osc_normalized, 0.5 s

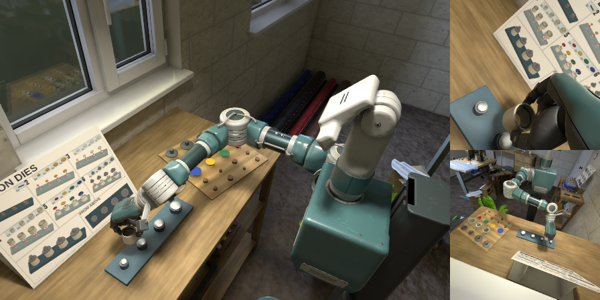R 559 160 107, 0 0 -100, 94 35 0, 23, tips 15 20 124, 15 73 125, 6 45 65, -10 42 58, -21 41 52. Base. Camera 118 525 889, 30 -70 -65, -90 -44 6

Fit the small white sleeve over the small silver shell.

[-0.054, 0.276, 0.003, 0.000, 0.001, 0.030, 0.83, 0.000, 0.003, 0.006, 0.000, 0.000, 0.000, 0.000, 0.000, 0.000, 0.000, 0.000, 0.000, 0.000, 0.000, 0.000, 0.000, 0.000, 0.000]
